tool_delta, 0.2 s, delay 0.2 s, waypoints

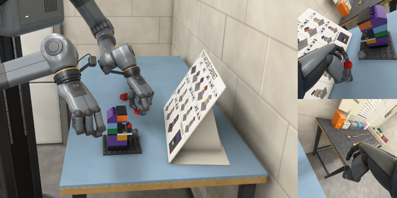R -140 424 767, 1 100 1, 58 0 -82, 7, tips 17 29 107, 25 63 109, 6 43 74, -13 40 67. L -23 548 1167, 0 100 0, -69 0 72, 14, tips 17 -25 108, 26 -66 109, 6 -45 64, -14 -43 56. Base. Camera 617, 1 39 92, 100 -2 0

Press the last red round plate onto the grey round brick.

R501500501500500500501t500500500i500500500m500500500r500500501 L532477508500501521486t501495498i499507497m500500500r500500500 B500500500
